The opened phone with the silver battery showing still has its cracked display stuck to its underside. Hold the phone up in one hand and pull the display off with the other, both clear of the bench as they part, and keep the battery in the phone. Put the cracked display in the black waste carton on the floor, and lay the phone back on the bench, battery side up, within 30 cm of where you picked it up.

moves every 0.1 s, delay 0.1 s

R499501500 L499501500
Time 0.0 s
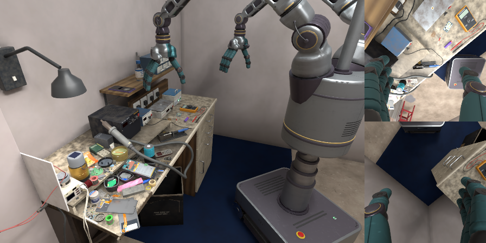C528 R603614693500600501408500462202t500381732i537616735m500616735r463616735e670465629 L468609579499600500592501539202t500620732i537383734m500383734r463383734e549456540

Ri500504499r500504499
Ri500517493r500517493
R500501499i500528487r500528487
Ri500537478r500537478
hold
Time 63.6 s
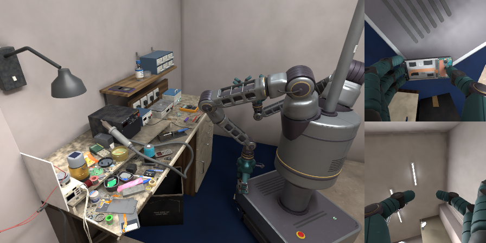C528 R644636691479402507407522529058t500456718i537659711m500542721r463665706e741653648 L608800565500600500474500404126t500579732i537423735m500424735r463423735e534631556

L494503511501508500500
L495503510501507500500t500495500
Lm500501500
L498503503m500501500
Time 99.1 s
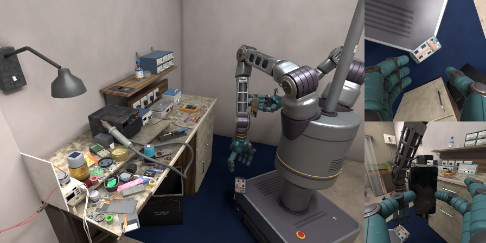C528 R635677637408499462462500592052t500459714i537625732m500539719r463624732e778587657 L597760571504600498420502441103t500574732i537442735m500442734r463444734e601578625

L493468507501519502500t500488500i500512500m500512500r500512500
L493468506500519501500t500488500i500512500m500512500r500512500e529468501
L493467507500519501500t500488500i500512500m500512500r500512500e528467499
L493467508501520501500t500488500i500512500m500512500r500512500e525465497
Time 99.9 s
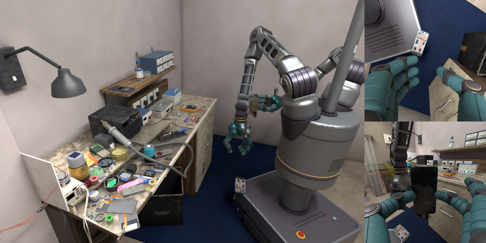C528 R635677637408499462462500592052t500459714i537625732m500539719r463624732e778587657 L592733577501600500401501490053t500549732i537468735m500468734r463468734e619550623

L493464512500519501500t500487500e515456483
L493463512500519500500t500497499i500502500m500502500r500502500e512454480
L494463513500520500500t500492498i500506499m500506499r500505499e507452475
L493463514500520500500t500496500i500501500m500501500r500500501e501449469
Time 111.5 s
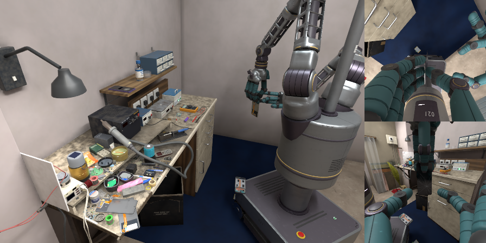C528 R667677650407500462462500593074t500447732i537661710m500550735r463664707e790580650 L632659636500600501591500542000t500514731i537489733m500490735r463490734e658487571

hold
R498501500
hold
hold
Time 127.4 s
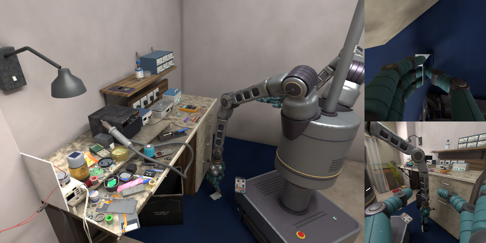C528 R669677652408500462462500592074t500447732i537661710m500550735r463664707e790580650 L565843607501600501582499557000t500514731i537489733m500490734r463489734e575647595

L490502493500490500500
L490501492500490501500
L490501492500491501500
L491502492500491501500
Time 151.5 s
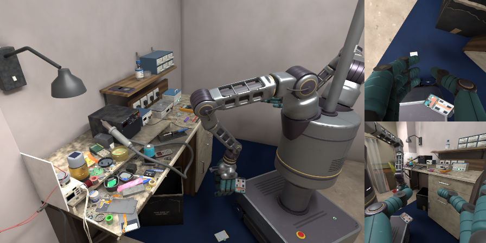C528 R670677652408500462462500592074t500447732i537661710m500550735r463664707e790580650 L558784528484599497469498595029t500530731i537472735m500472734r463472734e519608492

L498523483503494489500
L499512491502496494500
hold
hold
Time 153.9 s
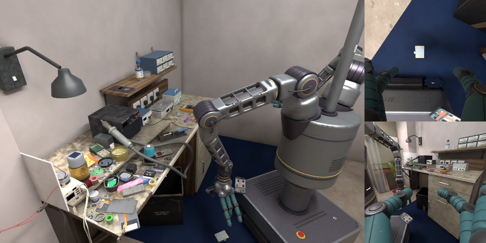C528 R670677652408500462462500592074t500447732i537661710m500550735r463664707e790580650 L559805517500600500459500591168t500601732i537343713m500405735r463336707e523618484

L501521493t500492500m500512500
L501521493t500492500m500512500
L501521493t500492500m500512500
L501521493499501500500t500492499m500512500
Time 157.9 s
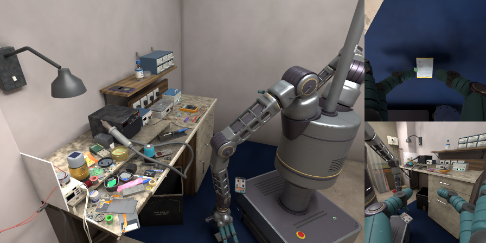C528 R670677652408500462462500592074t500447732i537661710m500550735r463664707e790580650 L560862508500600500460500592054t500542714i537340711m500460717r463337708e547666492

hold
hold
L502511499t500498495i500496496m500502495
L504521499500501500500t500498500i500497497m500504499r500500499
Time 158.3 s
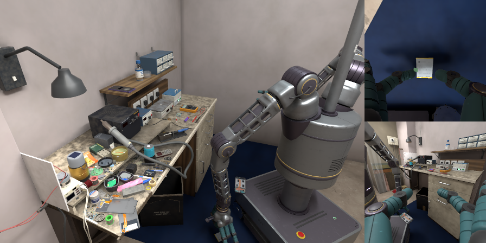C528 R670677652408500462462500592074t500447732i537661710m500550735r463664707e790580650 L560862508500600500460500592054t500542714i537340711m500460717r463337708e548666492

L506525499t500500499i500495496m500502496r500499499
L504522499t500499501i500495495m500502500
L502518499t500497500i500498498m500506497r500499499
L501515500t500499497i500495496m500499499r500496496
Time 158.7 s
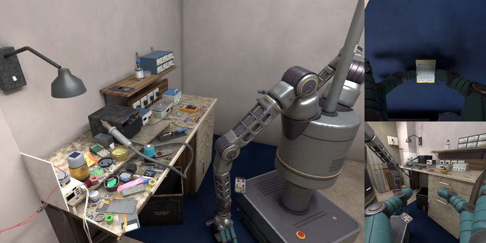C528 R670677652408500462462500592074t500447732i537661710m500550735r463664707e790580650 L562871507501600500461500592049t500540712i537341711m500463713r463339710e554674496

L500509500t500499501i500496496m500502498r500498498
Lt500501499i500494494m500497500r500494494
Lt500501499i500494495m500498500
Li500496496
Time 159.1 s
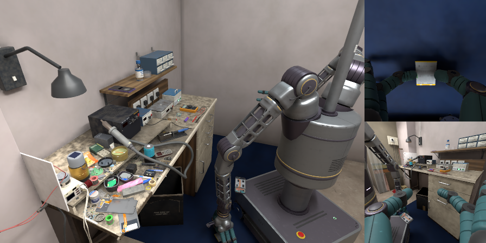C528 R670677652408500462462500592074t500447732i537661710m500550735r463664707e790580650 L562874507500600500461500592046t500539711i537342712m500465712r463341711e558677498

Lt500503502i500496496m500496505
Lt500503505i500495495
L499500501i500496496
Li500496496
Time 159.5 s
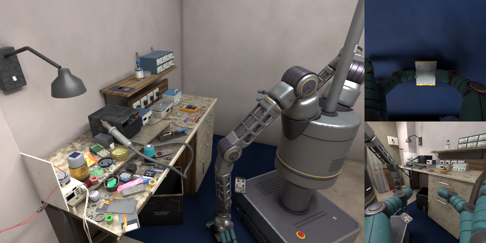C528 R670677652408500462462500592074t500447732i537661710m500550735r463664707e790580650 L562874508500600500461500592054t500542713i537343713m500460716r463341712e557677498

Li500496496
L501505500i500496496
L500507500i500496497
L500509500
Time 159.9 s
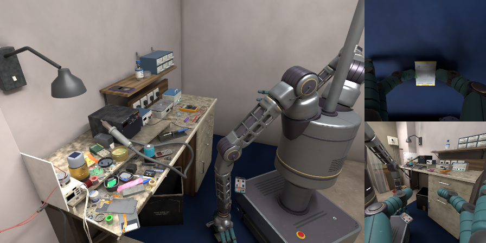C528 R670677652408500462462500592074t500447732i537661710m500550735r463664707e790580650 L562874508500600500461500592055t500543716i537345714m500460717r463341712e557677498

L500507500
L501505500i500494494
Li500494494
Li500494494
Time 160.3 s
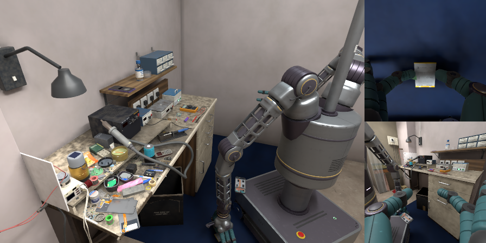C528 R670677652408500462462500592074t500447732i537661710m500550735r463664707e790580650 L562876508500600501461499592053t500542714i537342713m500460717r463341712e559679499

L501504500499500500500t500501501i500496496
Lt500502501i500496497
hold
Lt500500498i500491492r500494495
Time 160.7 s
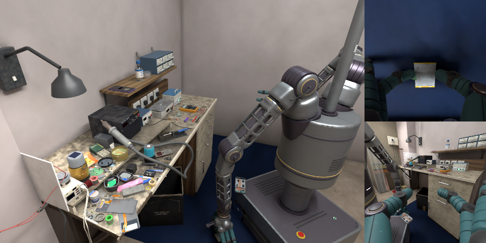C528 R670677652408500462462500592074t500447732i537661710m500550735r463664707e790580650 L562876508499600500461499592053t500542713i537344714m500460717r463341712e559679498

L501505499t500496494
hold
L501504500i500496496
L501504501t500500501m500501500
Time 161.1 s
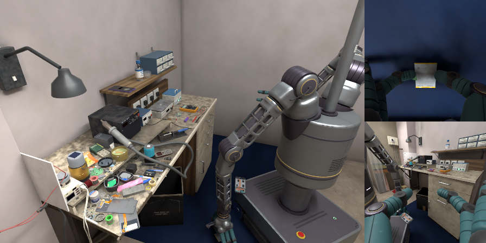C528 R670677652408500462462500592074t500447732i537661710m500550735r463664707e790580650 L562876508500600500461500592050t500539709i537339710m500461715r463337708e560679499

Lt500502506i500498498m500503499r500501500
Lt500500506i500503502m500505499r500505504
Li500506505r500508507
Lt500497499i500506505m500506496r500506505
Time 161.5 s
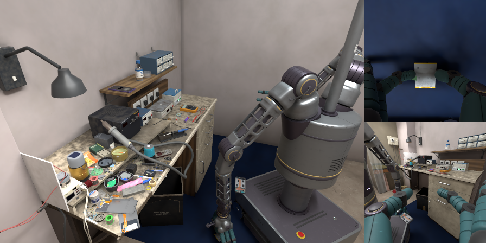C528 R670677652408500462462500592074t500447732i537661710m500550735r463664707e790580650 L562877508500600500461500592052t500541712i537344714m500461715r463344714e560679500

Li500503502r500504503
Li500502502m500505497
hold
Li500502501r500504503
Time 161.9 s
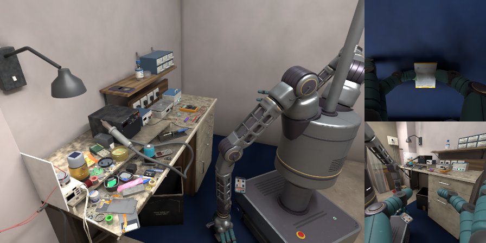C528 R670677652408500462462500592074t500447732i537661710m500550735r463664707e790580650 L562877508500600500461500592050t500540712i537349718m500462713r463348717e560679500

hold
L501502500t500497499i500504503m500504499r500505503
L500500500i500507505r500504503
L500498501t500495498i500508506m500505498r500505503
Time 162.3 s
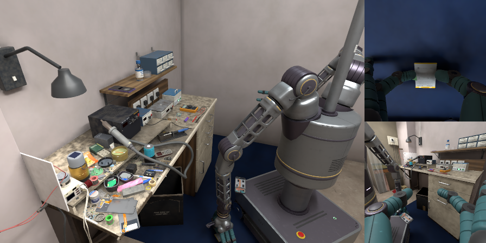C528 R670677652408500462462500592074t500447732i537661710m500550735r463664707e790580650 L562877507500600499461501592051t500541711i537350718m500462713r463350718e560679501

L500496501r500509506
L500494500i500507504
L500493500i500504502r500510506
L500492500i500503502r500508505
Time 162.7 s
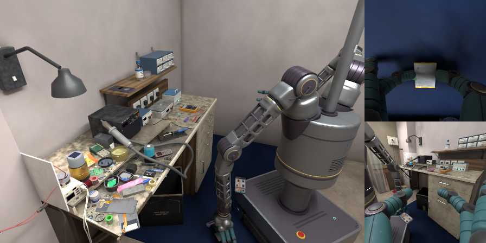C528 R670677652408500462462500592074t500447732i537661710m500550735r463664707e790580650 L562874508499600499461500592051t500540711i537359724m500462713r463358724e558677499

L500492500i500507504r500507504
L500494500r500506503
Li500504502
Li500504502r500504501
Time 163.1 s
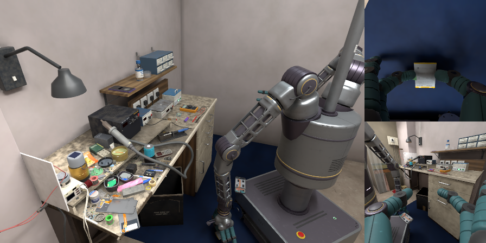C528 R670677652408499462462500592074t500447732i537661710m500550735r463664707e790580650 L562871508499600500461500592051t500540711i537364728m500461713r463366729e555674495

L500501500i500504502r500504501
Lr500504502
L500494500500502500500i500503501r500505502
L501481501500505500500
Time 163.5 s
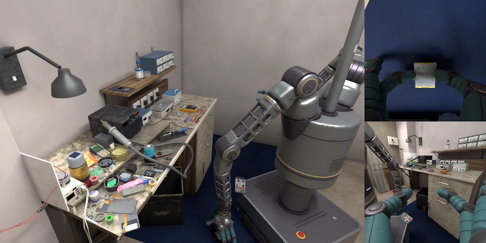C528 R670677652408500462462500592074t500447732i537661710m500550735r463664707e790580650 L562870508500600500461500592051t500540711i537369730m500461713r463372731e554674495

L500467501500509500500i500503501
L499459501500512499500i500504501
L500456502500513498500
L501455502500513498500i500504501
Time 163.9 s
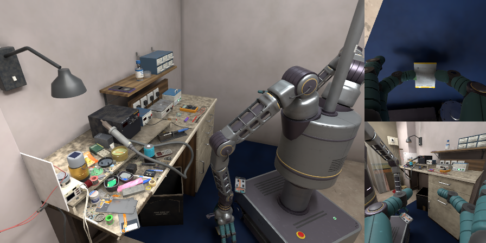C528 R670677652408499462462500592074t500447732i537661710m500550735r463664707e790580650 L562856508498600500474500597051t500540711i537373731m500461713r463376732e546664490

L501454502500513498500
L500454502500513498500
L500454502500514498500
L501455502500514498500
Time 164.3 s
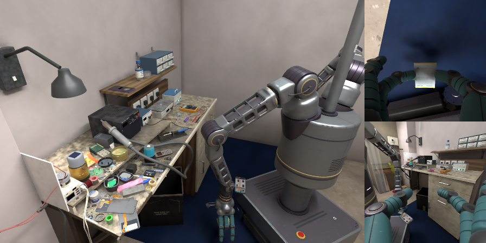C528 R670677652408499462462500592074t500447732i537661710m500550735r463664707e790580650 L562839509498600500490500600051t500540711i537376732m500461713r463376732e534647489

L502456504500514499500
L502457506500515499500
L505461508499516498500e482464527
L505467510499517498500e485469533
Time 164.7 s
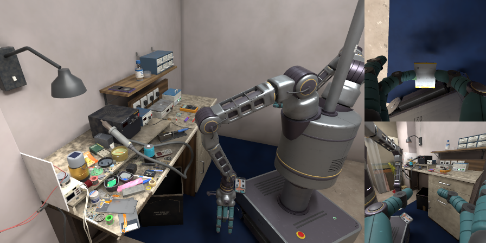C528 R670677652408499462462500592074t500447732i537661710m500550735r463664707e790580650 L563817511498600500514500599051t500540711i537376732m500461713r463376732e526630492

L507473512499517498500e489475534
L508476512499517499500e492480534
L509479514499516499500e493481535
L510482515499516499500e495484537
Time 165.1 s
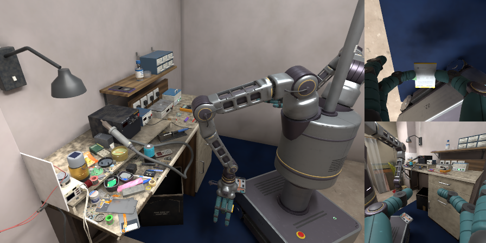C528 R670677652408500462462500592074t500447732i537661710m500550735r463664707e790580650 L566805516499600500538500593051t500540711i537376732m500461713r463376732e521619504

L508482516499517499500
L509483516499517499500
L509482515499517499500
L509482515499517499500
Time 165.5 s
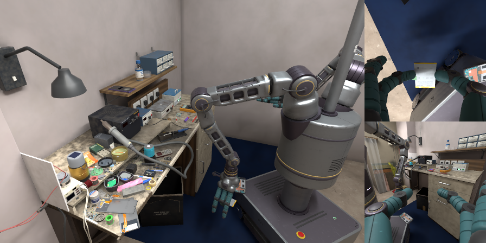C528 R670677652408500462462500592074t500447732i537661710m500550735r463664707e790580650 L570797522499600500559501581051t500540711i537376732m500461713r463376732e519613517

L509482515499516500500
L510482516499516500500
L510482516499516499500
L509483516499517499500
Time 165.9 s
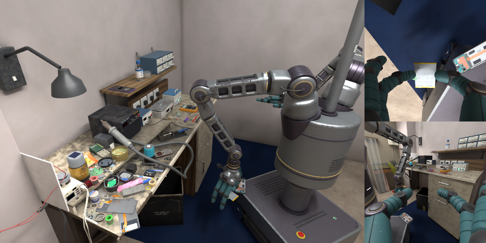C528 R670677652408500462462500592074t500447732i537661710m500550735r463664707e790580650 L574789528498600500576501565051t500540711i537376732m500461713r463376732e520607531

L510485517500517499500
L512488519499516500500
L514492521499516500500
L517496525499516500500
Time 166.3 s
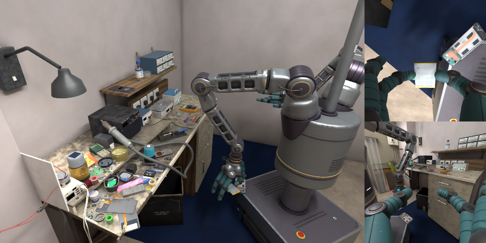C528 R670677652408500462462500592074t500447732i537661710m500550735r463664707e790580650 L578783535499600500588501547051t500540711i537376732m500461713r463376732e523601546

L518499527499516499500
L520502529499517499500
L521505531499517500500
L523508532499516500500
